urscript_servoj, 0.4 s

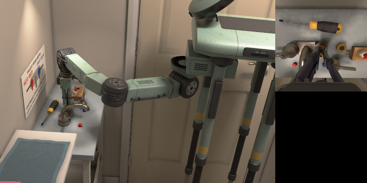R joints -45 97 87 94 83 93 126, 766 -18 60, 0 0 -100, 9 -100 0, 11. Torso joints 617. Camera 331 1394 954, 6 -87 -49, -99 -10 6
servoj([-0.7891, 1.6937, 1.5128, 1.6321, 1.4467, 1.6190, 2.2052])
rq_move(232)
set_torso([0.617])

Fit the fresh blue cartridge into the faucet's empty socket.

servoj([-0.7886, 1.6702, 1.5386, 1.6343, 1.4660, 1.6000, 2.2059])
rq_move(254)
